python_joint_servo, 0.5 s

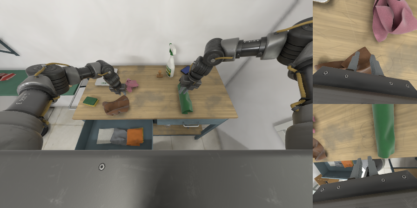R joints 98 29 -118 101 -52 6 160, 528 -167 1041, 2 24 -97, 4 -97 -24, 18. L joints 74 27 -103 67 -58 -11 127, 620 270 898, 17 -2 -99, -5 -100 1, 32. Torso joints 892. Base. Head 0 59. Camera 118 0 1572, 52 0 -86, 0 -100 0
right.servo_j([1.717, 0.514, -2.051, 1.771, -0.906, 0.105, 2.787])
right.gripper.move(0.018)
left.servo_j([1.298, 0.478, -1.798, 1.176, -1.010, -0.184, 2.208])
left.gripper.move(0.032)
torso.move(0.892)
base.move(0.000, 0.000, 0.000)
head.move(-0.001, 1.028)

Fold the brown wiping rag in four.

left.servo_j([1.287, 0.475, -1.798, 1.164, -0.997, -0.189, 2.202])
